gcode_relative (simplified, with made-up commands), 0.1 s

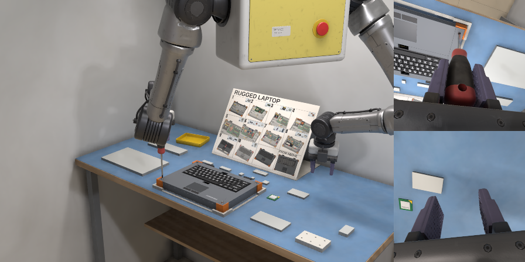R 172 -282 119, 14 -11 -98, -62 -79 0, 52. L 454 219 201, 0 0 -100, 82 58 0, 31. Base. Camera -1154 623 829, 89 -30 -34, -32 -95 -1

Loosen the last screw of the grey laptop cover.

T2 G91 G1 X0.6 Y0.3 Z-1.0 A0.1 B-0.1 C2.9 S0.0
